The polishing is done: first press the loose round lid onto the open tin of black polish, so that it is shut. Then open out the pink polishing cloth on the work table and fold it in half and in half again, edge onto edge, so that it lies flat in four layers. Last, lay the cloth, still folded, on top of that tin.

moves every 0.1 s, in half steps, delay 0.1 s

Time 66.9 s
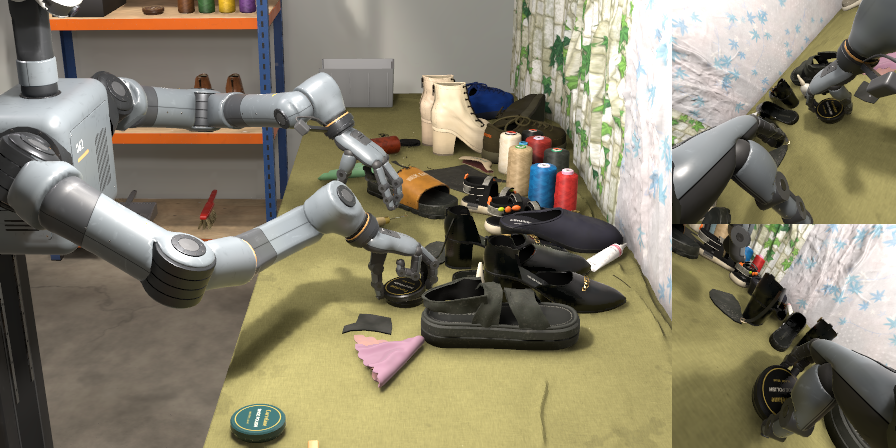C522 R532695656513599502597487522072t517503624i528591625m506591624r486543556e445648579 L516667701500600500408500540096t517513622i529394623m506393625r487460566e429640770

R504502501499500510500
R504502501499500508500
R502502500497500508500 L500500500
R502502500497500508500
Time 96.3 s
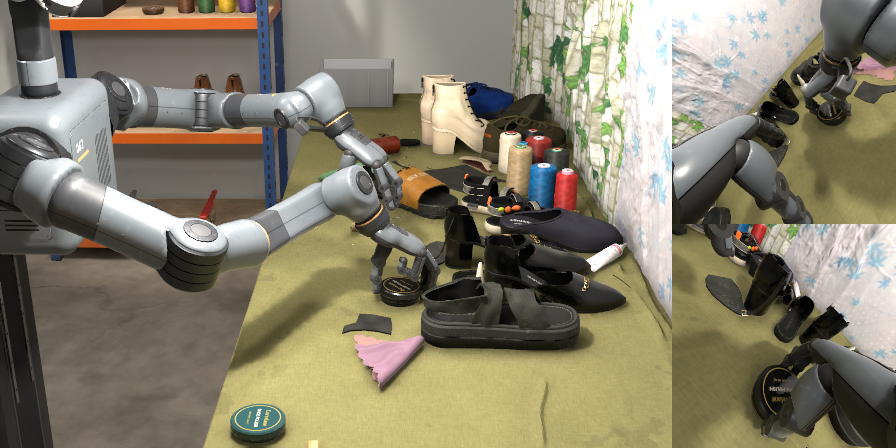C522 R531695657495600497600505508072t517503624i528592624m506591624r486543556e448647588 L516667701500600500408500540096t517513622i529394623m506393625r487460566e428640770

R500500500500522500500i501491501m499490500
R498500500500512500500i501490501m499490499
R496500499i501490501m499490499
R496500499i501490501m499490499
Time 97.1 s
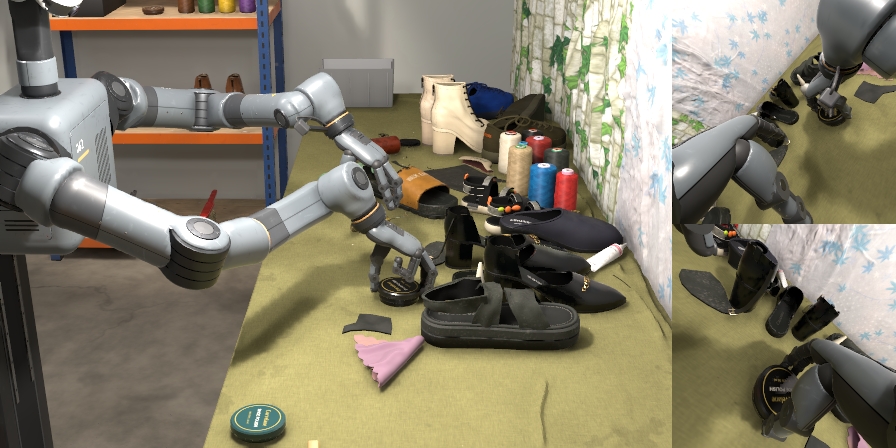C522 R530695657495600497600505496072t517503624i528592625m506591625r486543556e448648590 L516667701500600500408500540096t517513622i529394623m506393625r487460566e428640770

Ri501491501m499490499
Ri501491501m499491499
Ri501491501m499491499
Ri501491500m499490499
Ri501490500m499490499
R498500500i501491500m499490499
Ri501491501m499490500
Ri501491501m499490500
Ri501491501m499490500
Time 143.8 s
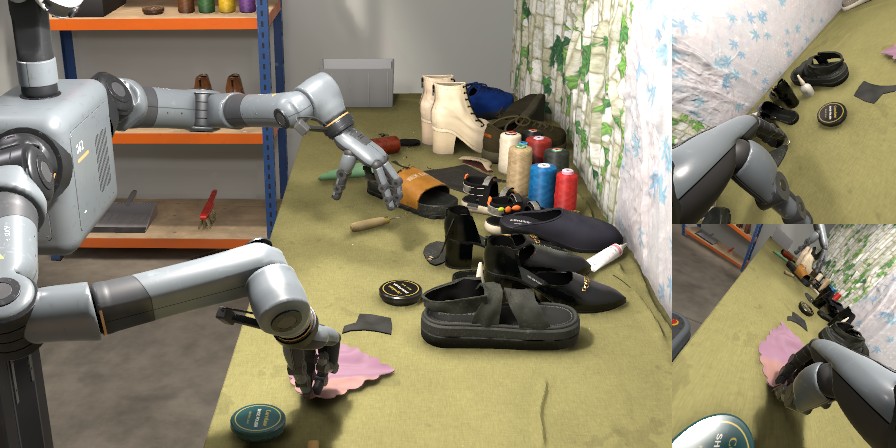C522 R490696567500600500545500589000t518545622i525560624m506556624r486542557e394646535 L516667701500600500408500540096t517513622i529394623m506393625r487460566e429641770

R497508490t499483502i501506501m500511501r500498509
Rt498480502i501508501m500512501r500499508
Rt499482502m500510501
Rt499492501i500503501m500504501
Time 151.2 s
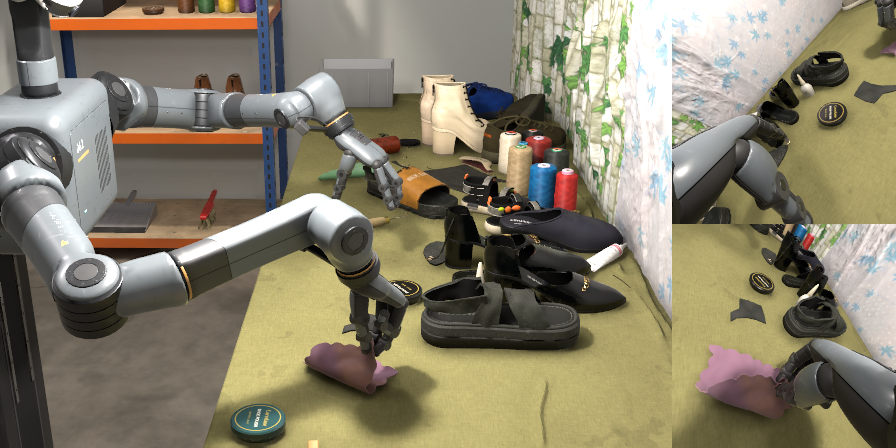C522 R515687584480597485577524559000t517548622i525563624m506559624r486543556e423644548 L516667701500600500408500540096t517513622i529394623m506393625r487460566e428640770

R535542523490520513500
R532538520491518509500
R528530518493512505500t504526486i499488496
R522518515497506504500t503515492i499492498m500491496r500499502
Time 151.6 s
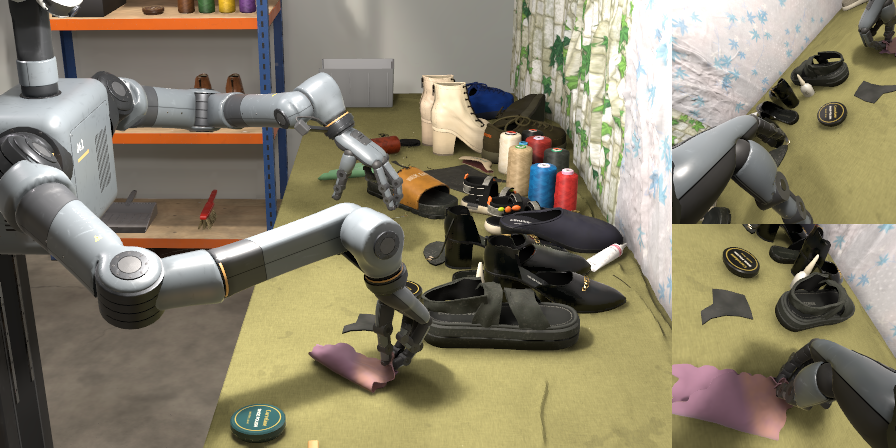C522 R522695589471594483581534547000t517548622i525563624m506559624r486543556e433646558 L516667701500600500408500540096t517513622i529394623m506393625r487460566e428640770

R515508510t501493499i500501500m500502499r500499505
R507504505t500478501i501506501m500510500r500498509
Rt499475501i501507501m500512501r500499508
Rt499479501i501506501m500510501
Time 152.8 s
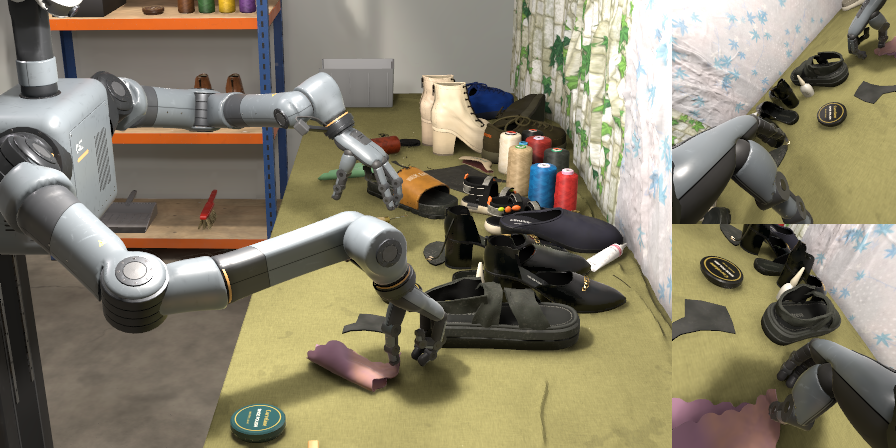C522 R531695594487599493587515547032t517523623i526571625m506570625r487541567e432649559 L516667701500600500408500540096t517513622i529394623m506393625r487460566e429640770

R506462503506536485500i500502500
R487454494504548482500
R471458490504554484500
R455474490504560488500
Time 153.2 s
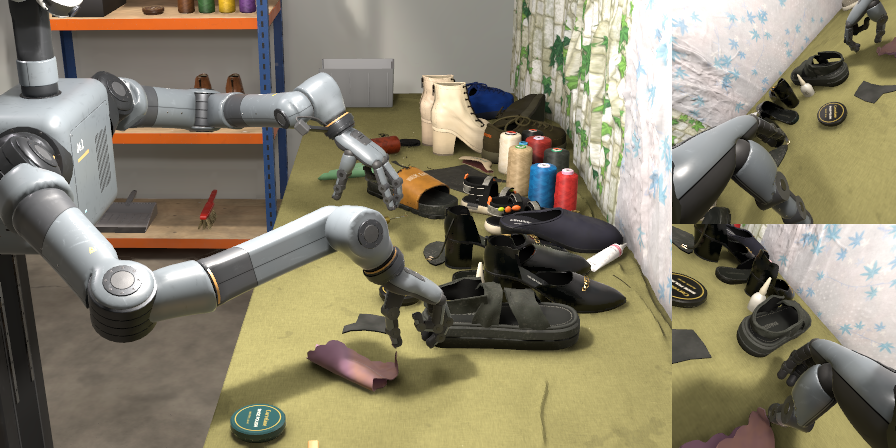C522 R530686594498600499599502516036t517520623i526573625m506573625r487541567e425651554 L516667701500600500408500540096t517513622i529394623m506393625r487460566e428640770

R443492490501566494500
R435504491500568498500
R431510491500568500500
R433512491500566500500e482522502
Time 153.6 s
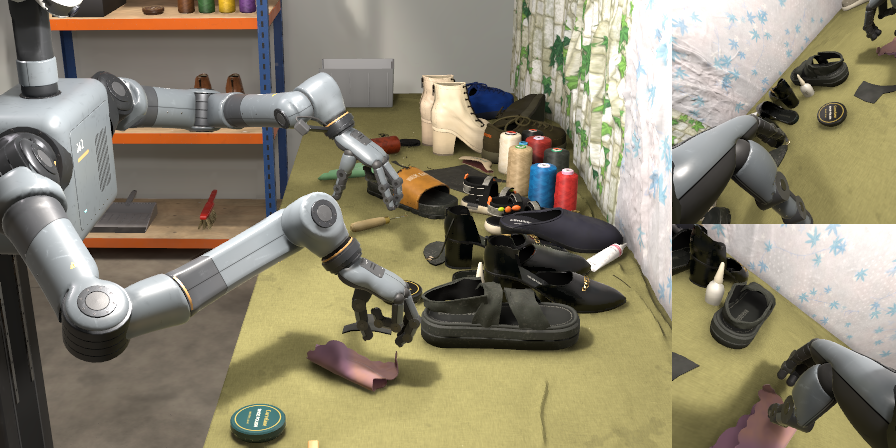C522 R516685592501600500594499466036t517520623i526573625m506573625r487541567e417658552 L516667701500600500408500540096t517513622i529394623m506393625r487460566e429640770

R437510491500560500500
R448508493498548502500
R464506495498534502500
R480506497500520502500
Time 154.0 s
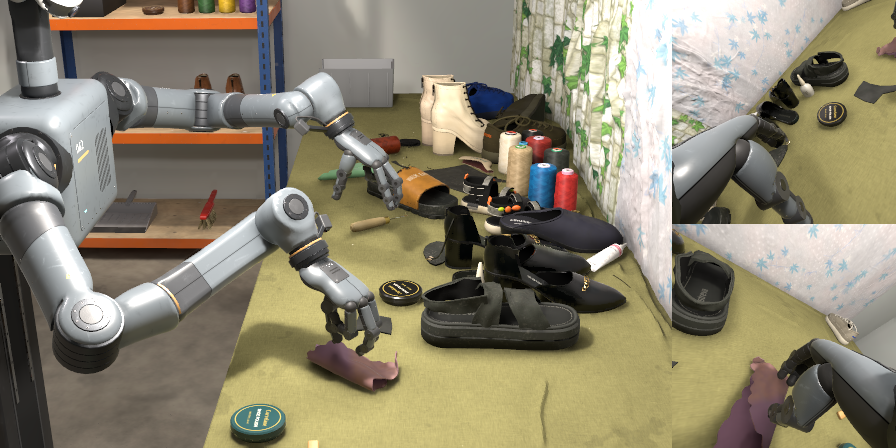C522 R505687590502600499576497434036t517520623i526573625m506573625r487541567e415662553 L516667701500600500408500540096t517513622i529394623m506393625r487460566e429641770

hold
hold
hold
R500510500500498502500
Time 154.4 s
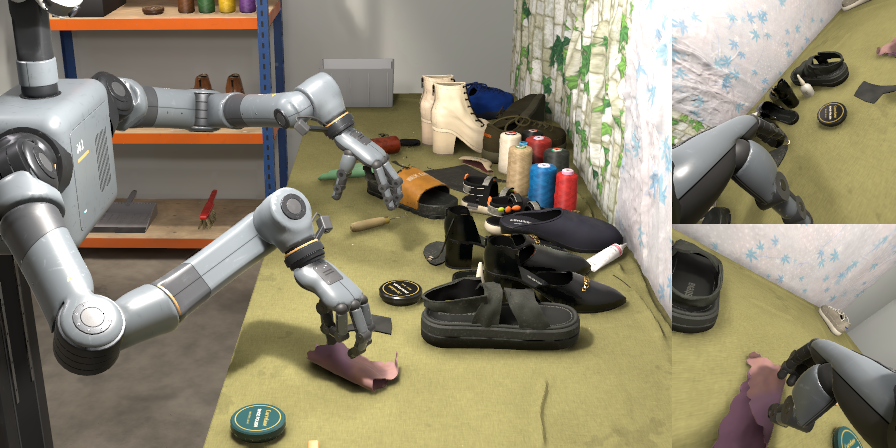C522 R504687590502600499574498432036t517520623i526573625m506573625r487541567e415662553 L516667701500600500408500540096t517513622i529394623m506393625r487460566e429641770

R500522500500496502500
R500534500500494500500
R500540500500494500500
R498538500500496500500
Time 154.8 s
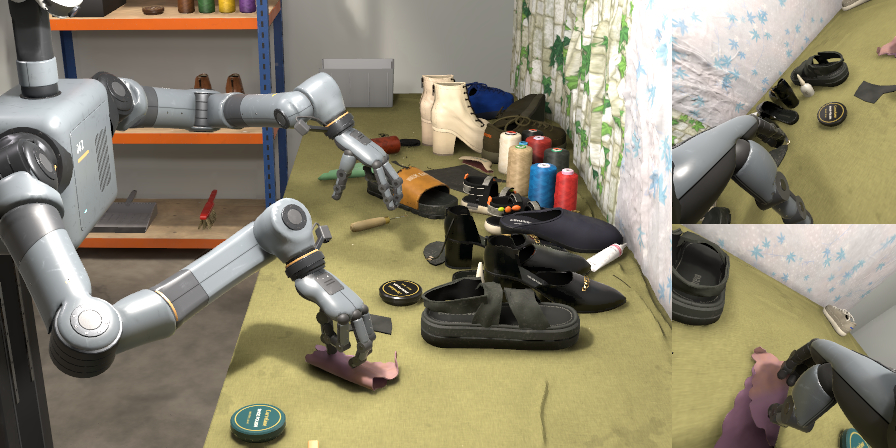C522 R504695590501600499576498435036t517520623i526573625m506573625r487541567e413664553 L516667701500600500408500540096t517513622i529394623m506393625r487460566e429641770

R500530500
R500520500500498500500
R500512500t500503500i500497500m500497500
R500512500500500500500t500505500i500495500m500495500
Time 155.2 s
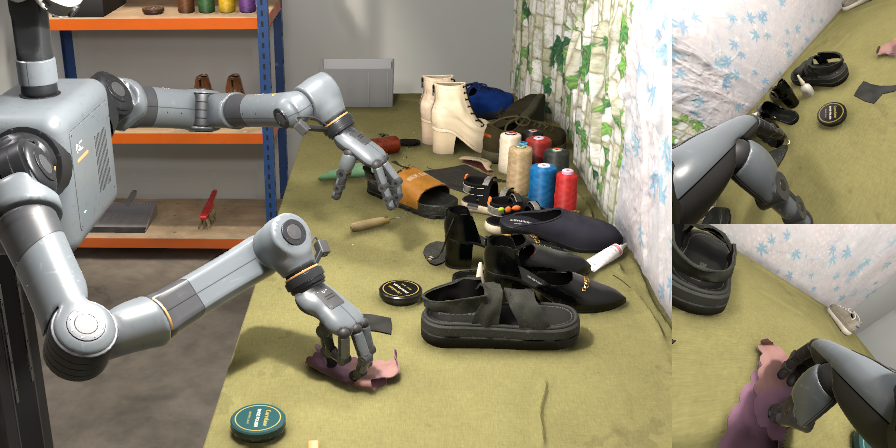C522 R504698590501600498577498436036t517520623i526573625m506573625r487541567e412665553 L516667701500600500408500540096t517513622i529394623m506393625r487460566e429640770

hold
Ri499494500m500494500
Rt501500500i499494500m500494500
Ri499494500m500494500
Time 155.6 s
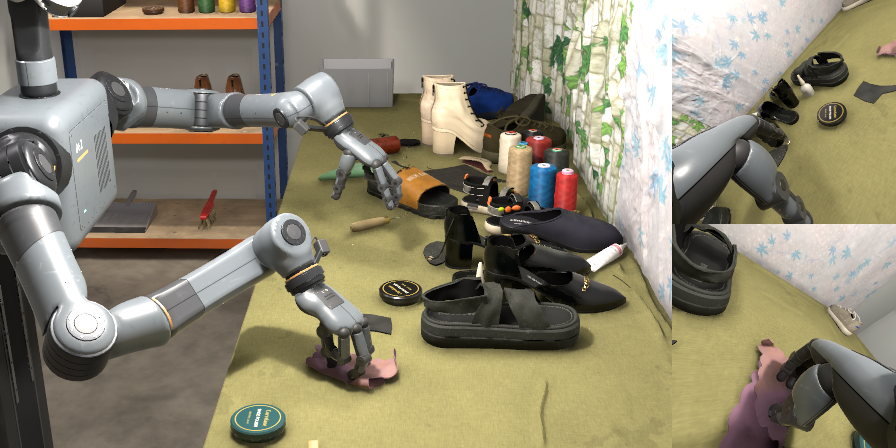C522 R504698590502600499577498436030t516521624i525567625m506567625r487541567e412665553 L515667701500600500408500540096t517513622i529394623m506393625r487460566e428641770

R498512498i499493500m500494500
Ri499493499m500494499
Ri499492499m500494499
Ri499492499m500494499
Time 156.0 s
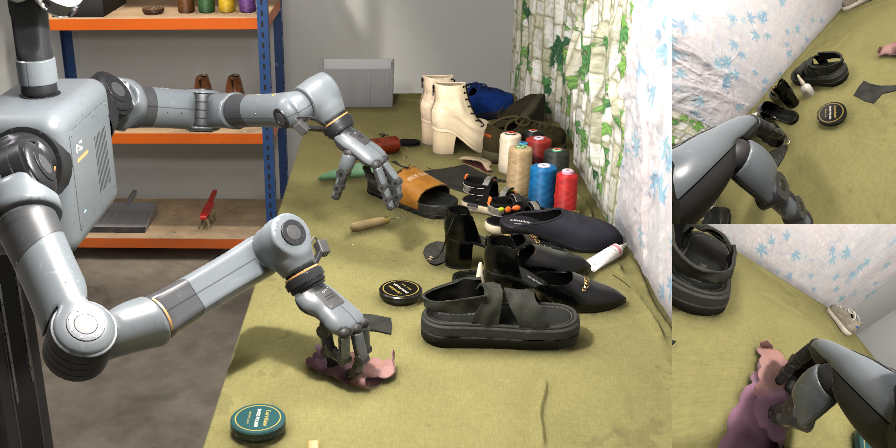C522 R505698590502600499577498436025t516520623i525561625m506561625r487541567e412665553 L516667701500600500408500540096t517513622i529394623m506393625r487460566e429641770

Rm500495500
Ri499494500m500495500
Ri499494500m500495500
Ri499493500m500495500
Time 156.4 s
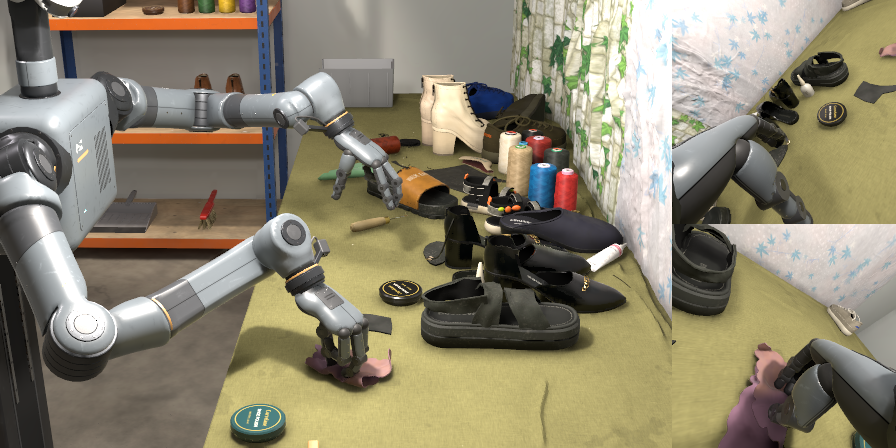C522 R505698590502600499577498436019t516520624i524556626m506556625r487541567e412665553 L516667701500600500408500540096t517513622i529394623m506393625r487460566e429641770

Ri499492498m500495500
R498512500m500494500
Rm500494500
Rt501510499i500498499m500497498r500500499
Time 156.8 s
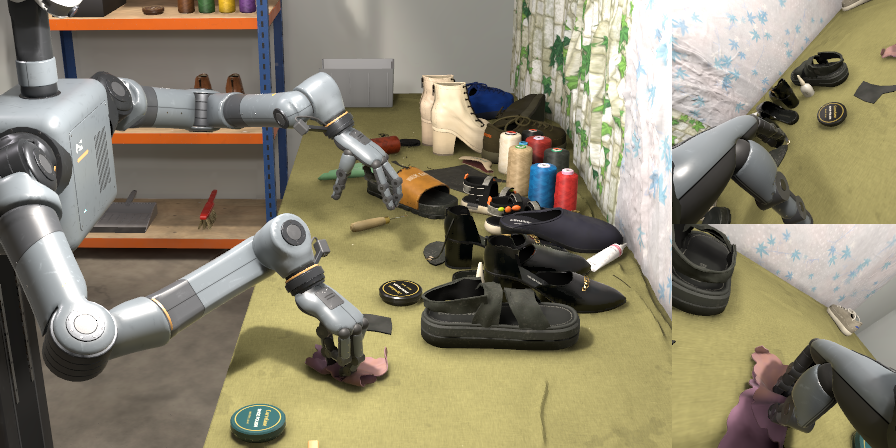C522 R505698590502600499577498436011t516520624i523545623m506550625r487541567e412665553 L516667701500600500408500540096t517513622i529394623m506393625r487460566e429641770

Rt502522495i499494497m500493495r500500497
Rt503534490i499489495m500488492
Rt504536488i499488494m500487493r500500497
Rm500490494r500500497
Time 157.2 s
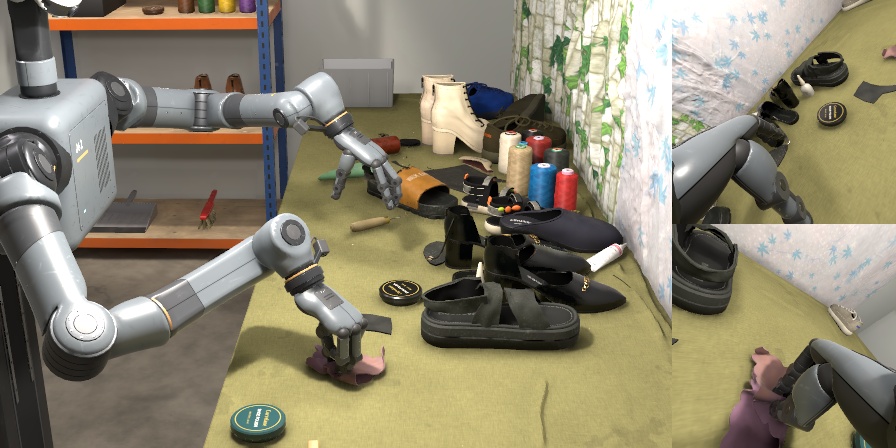C522 R504698591501600499577498436003t516525623i523544622m506545622r487541564e412665553 L515667701500600500408500540096t517513622i529394623m506393625r487460566e428641770

Rt504534488m500490494r500500497
Rt504535488m500489494r500500497
Rt504535487r500500497
Rm500488493
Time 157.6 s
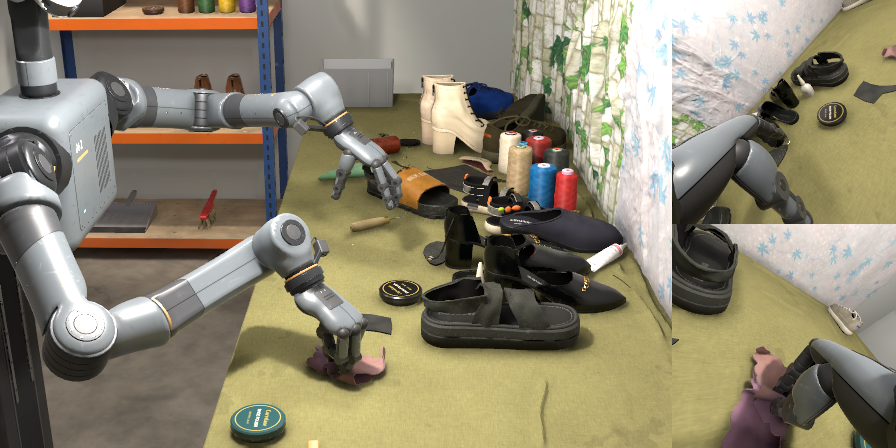C522 R504698591501600499577498436002t516526623i523545623m506544623r487541560e412665553 L515667701500600500408500540096t517513622i529394623m506393625r487460566e428641770

Rt504535487r500501497
hold
hold
Rr500501499
Rr500501499
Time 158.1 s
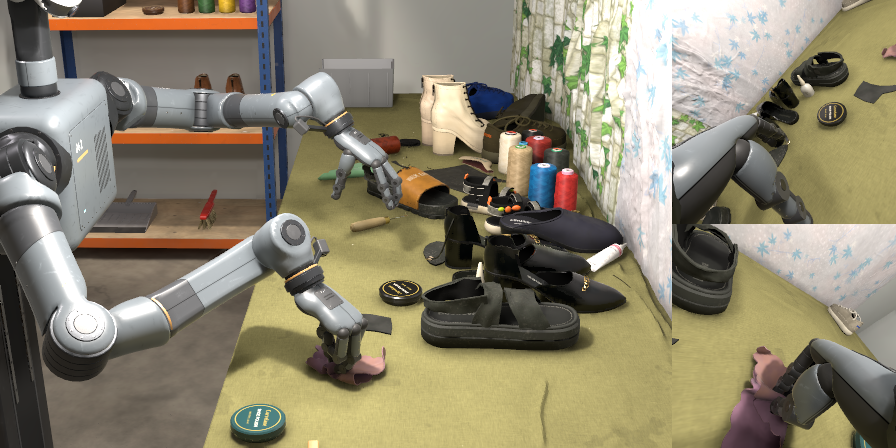C522 R504698591501600499577498436002t516526623i523545623m506544623r486542557e412665553 L515667701500600500408500540096t517513622i529394623m506393625r487460566e428641770

hold
R503506496
R501494496
R501476496498498498500
R500456498495492493500e500482486
R498444502490486486500e495476477
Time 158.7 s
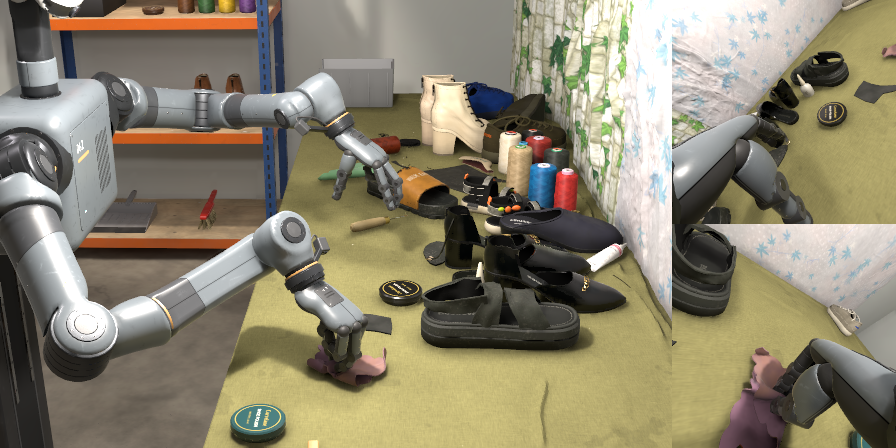C522 R505693590503600497579496438002t517527623i523546623m506544623r486543557e412663552 L516667701500600500408500540096t517513622i529394623m506393625r487460566e429640770

R495440503487478480500
R496444501485468474500
R494464499488458470500
R494482499492452469500
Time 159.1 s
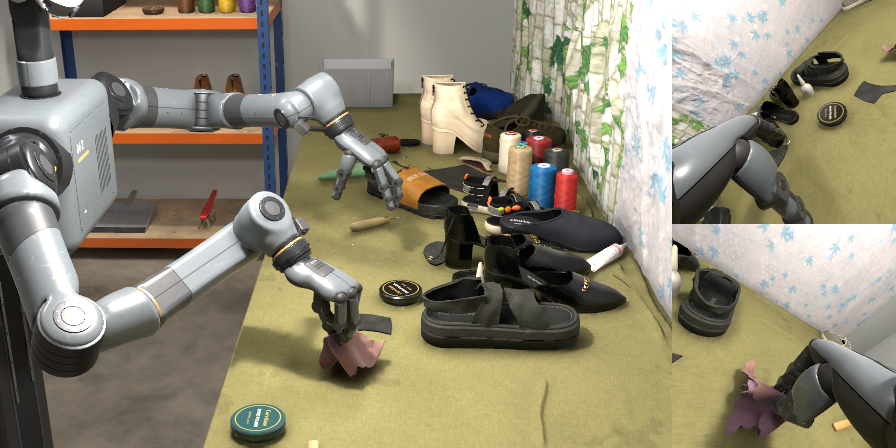C522 R504682590520597490587478455001t517528623i523546624m506545623r486543557e405658544 L516667701500600500408500540096t517513622i529394623m506393625r487460566e428641770

R494494497494448469500
R496500497496446469500t503534487
R496500497496448469500e425466472
R496502497498452471500
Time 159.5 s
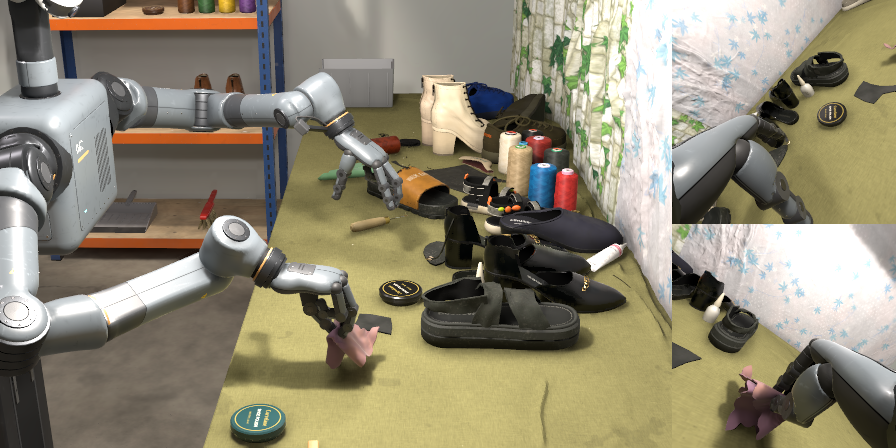C522 R504680590544590499589456492001t518529623i523547624m506545623r486543557e387650536 L516667701500600500408500540096t517513622i529394623m506393625r487460566e429640770

R496504497497460477500
R498502498498472484500
R500500498499486492500
hold
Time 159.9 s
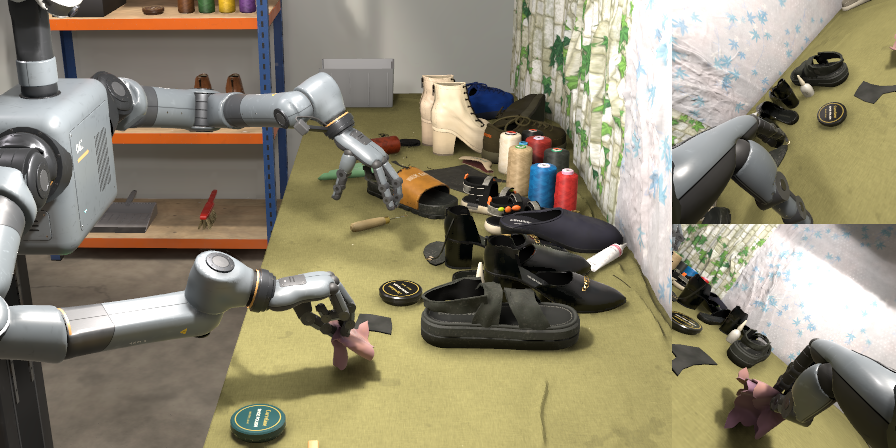C522 R504680590556582510581443516001t518529623i524548624m506545623r486543557e380650536 L516667701500600500408500540096t517513622i529394623m506393625r487460566e428640770

hold
R500500500502500500500
hold
hold
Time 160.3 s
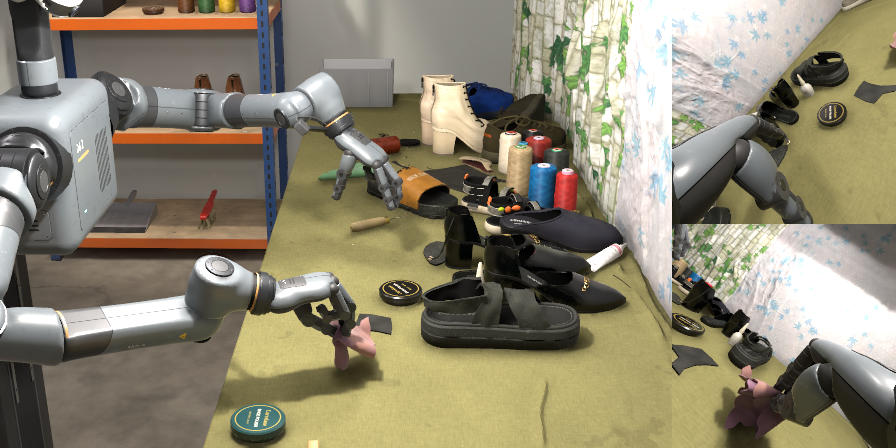C522 R504680590556582511580443516001t518529623i524548624m506545623r486543557e380650536 L516667701500600500408500540096t517513622i529394623m506393625r487460566e428640770

hold
hold
hold
hold
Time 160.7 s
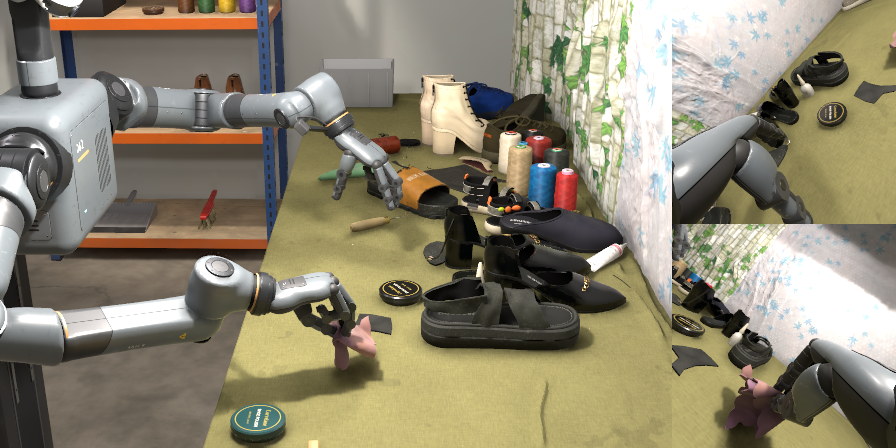C522 R504680590556582511580443516001t518529623i524548624m506545623r486543557e380650536 L516667701500600500408500540096t517513622i529394623m506393625r487460566e428640770

R502512500
R504526501
R496536497501500496500
R484540496501500494500
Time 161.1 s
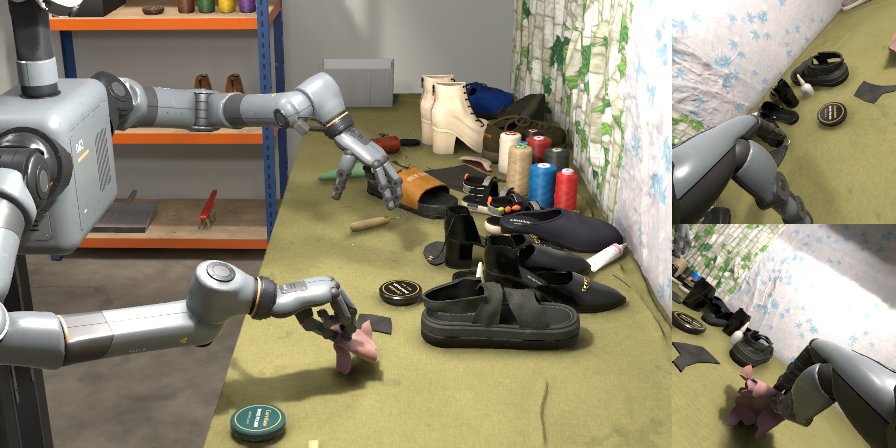C522 R504684590556582511580442516001t518529623i524548624m506545623r486543557e379656538 L516667701500600500408500540096t517513622i529394623m506393625r487460566e428640770

R467534493501500490500
R455526492502500488500
R451524489501500490500
R455526488501500492500t502532488
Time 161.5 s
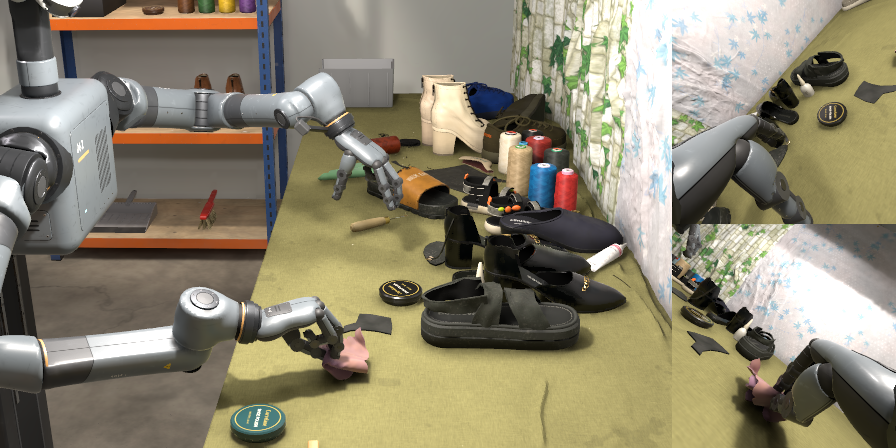C522 R497691589562577512576437515001t518529623i524548624m506545624r486543557e364667547 L516667701500600500408500540096t517513622i529394623m506393625r487460566e429640770

R461526489501500494500t501524492i499493497m500496496r500499502
R471522492501500496500t500509498i501507500m500511500r500499505
R482512498t499497500i502517501m500523502r500497507
R494504499500500498500t498494500i502517500m500521500r500498507
